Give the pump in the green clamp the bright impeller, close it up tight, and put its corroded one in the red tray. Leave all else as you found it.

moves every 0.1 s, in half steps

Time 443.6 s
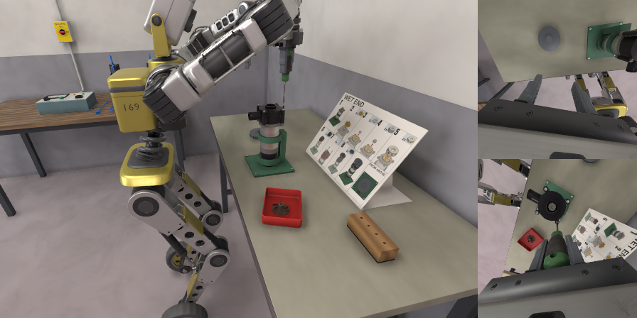C530 R539547480500600501570500571032e517507413 L508555548500600500486500401059e454530585

R499510498498616501500e486478500
R499510498498616501500e482476502
R497510499498614501500e483480504
R498510501498614501500e484480505
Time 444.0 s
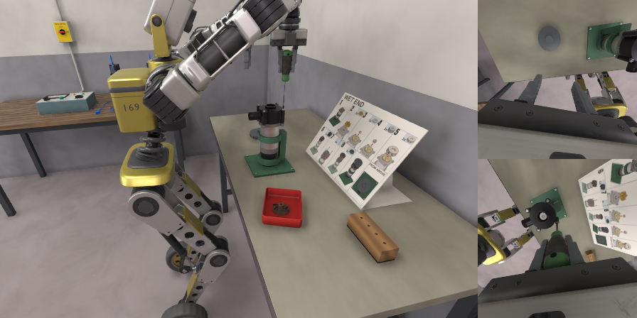C530 R539547479500600501600500493032e513502412 L508555548500600500486500401059e454530585

R498510501498614501500e484480508
R498510501498616501500e482480509
R498510501498616501500e480480510
R498510501498614501500e480480510
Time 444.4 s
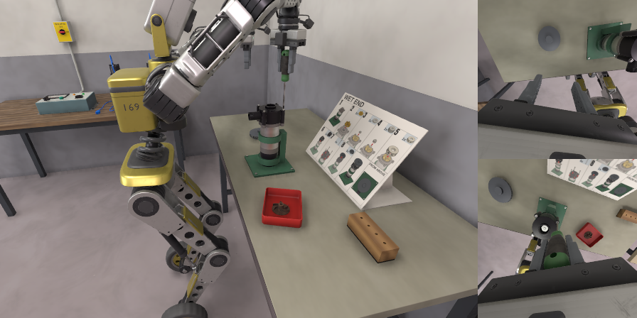C530 R539547480501600501559500419032e509497414 L508555548500600500486500401059e454530585

R498510501498614501500e480480513
R499510503498614501500e478482514
R499510503498614501500e476482518
R501510502498616501500e474482519
